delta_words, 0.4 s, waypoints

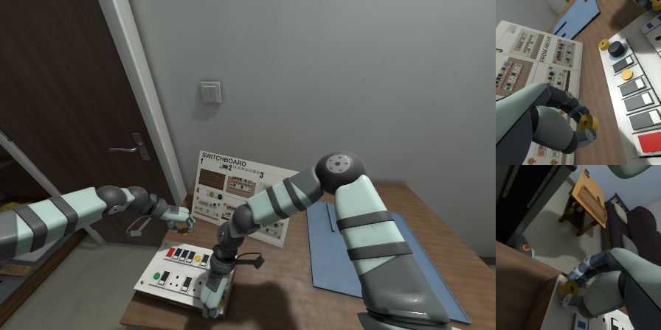R -77 566 144, 0 100 0, -48 0 -88, 17, tips 12 24 104, 20 54 105, 5 54 105, -9 36 47. L -225 527 336, 0 100 0, -96 0 -27, 17, tips 12 -25 104, 20 -54 105, 5 -54 105, -9 -36 47. Base. Camera 1413, 0 59 81, 100 0 0

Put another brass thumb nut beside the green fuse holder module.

R down 1 near 2 cw 38 close 15t502515495i499492498m500492497r500499500 L right 1 close 15t502484495i499508497m500507497r500500500 B500500500
